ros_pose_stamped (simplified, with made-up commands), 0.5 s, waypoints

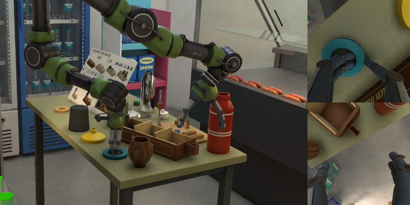R 629 -58 161, 0 0 -100, 100 0 0, 126, tips 0 -75 146, 12 74 147, -12 74 147. L 354 89 16, 0 0 -100, 26 97 0, 19, tips 0 19 144, 12 -17 146, -12 -17 146. Base. Camera 250 -1534 666, 14 95 -28, 99 -13 5
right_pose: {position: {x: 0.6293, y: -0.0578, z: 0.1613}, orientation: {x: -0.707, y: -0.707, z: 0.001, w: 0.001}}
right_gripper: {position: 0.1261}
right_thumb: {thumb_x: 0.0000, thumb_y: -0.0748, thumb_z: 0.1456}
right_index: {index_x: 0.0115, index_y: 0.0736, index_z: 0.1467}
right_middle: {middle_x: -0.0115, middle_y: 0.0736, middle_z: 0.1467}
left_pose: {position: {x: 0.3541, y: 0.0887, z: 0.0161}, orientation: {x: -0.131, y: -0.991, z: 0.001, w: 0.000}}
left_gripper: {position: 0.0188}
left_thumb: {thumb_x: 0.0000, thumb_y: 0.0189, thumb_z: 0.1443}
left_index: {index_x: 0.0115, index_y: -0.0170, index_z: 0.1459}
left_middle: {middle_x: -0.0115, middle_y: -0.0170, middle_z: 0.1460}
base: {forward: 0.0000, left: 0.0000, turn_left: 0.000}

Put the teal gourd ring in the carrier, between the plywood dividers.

right_pose: {position: {x: 0.6290, y: -0.0577, z: 0.1614}, orientation: {x: -0.707, y: -0.707, z: 0.001, w: 0.001}}
left_pose: {position: {x: 0.3543, y: 0.0888, z: 0.0314}, orientation: {x: -0.131, y: -0.991, z: 0.000, w: 0.000}}
left_gripper: {position: 0.0022}
left_thumb: {thumb_x: 0.0000, thumb_y: -0.0017, thumb_z: 0.1356}
left_index: {index_x: 0.0115, index_y: -0.0010, index_z: 0.1401}
left_middle: {middle_x: -0.0115, middle_y: -0.0010, middle_z: 0.1401}
base: {forward: 0.0001, left: -0.0001, turn_left: 0.000}
